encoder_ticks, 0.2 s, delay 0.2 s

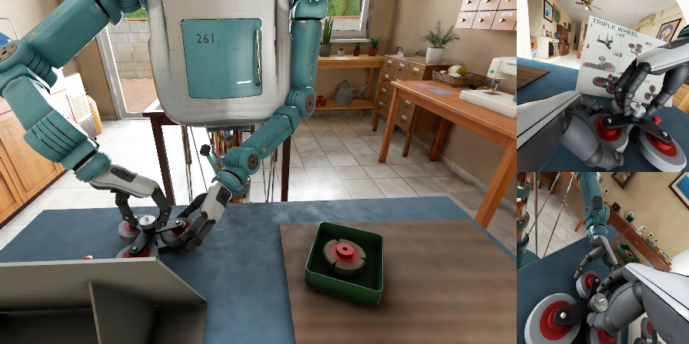R joints 43 45 -63 87 89 -54 -60, 420 -188 72, 0 0 -100, 11 99 0, 36, tips 15 21 124, 24 72 125, 6 72 125. L joints 9 -2 -45 72 -8 -15 80, 405 -128 27, 9 -82 -57, -99 -12 1, 72, tips 15 -5 124, 24 -91 126, 6 -93 125. Torso joints 415. Base. Camera 904 -17 437, -87 12 -48, 14 99 -1
2536,2563,1329,3041,3062,1431,1367,36,15,21,124,24,72,125,6,72,125,2151,2028,1538,2865,1953,1876,2961,72,15,-5,124,24,-91,126,6,-93,125,415,0,0,2048

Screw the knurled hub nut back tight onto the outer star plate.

2657,2404,1281,2786,3147,1098,852,36,15,22,124,24,72,125,6,72,125,2151,2028,1537,2866,1953,1875,2961,57,18,-35,120,23,-77,126,6,-77,124,415,0,0,2048
